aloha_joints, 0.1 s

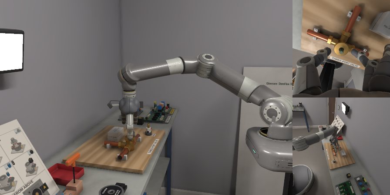R joints 41 63 75 78 150 -99 -42, 702 -25 972, 0 0 -100, 24 -97 0, 63, tips 0 -44 176, 30 125 157, 0 42 178, -30 123 158. Torso joints 724. Base. Camera 443 1036 1379, 16 -96 -21, -99 -16 -1
[0.719, 1.097, 1.317, 1.362, 2.622, -1.734, -0.736, 0.41, 0.000, -0.044, 0.176, 0.030, 0.125, 0.157, 0.000, 0.042, 0.178, -0.030, 0.123, 0.158, 0.724, 0.000, 0.000, 0.000]

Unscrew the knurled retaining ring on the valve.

[0.721, 1.111, 1.309, 1.371, 2.601, -1.714, -0.741, 0.35, 0.000, -0.040, 0.176, 0.030, 0.125, 0.156, 0.000, 0.037, 0.178, -0.030, 0.125, 0.157, 0.724, 0.000, 0.000, 0.000]
